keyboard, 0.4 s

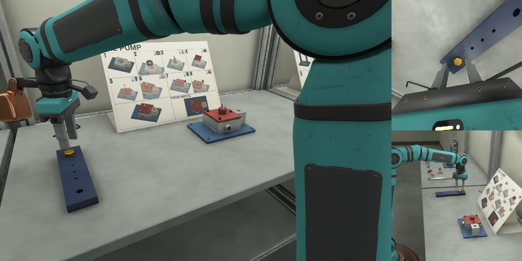R -317 308 539, 0 100 0, 5 0 -100, 40. Camera 375, 2 45 89, 100 -3 0

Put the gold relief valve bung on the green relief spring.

> a1 f1
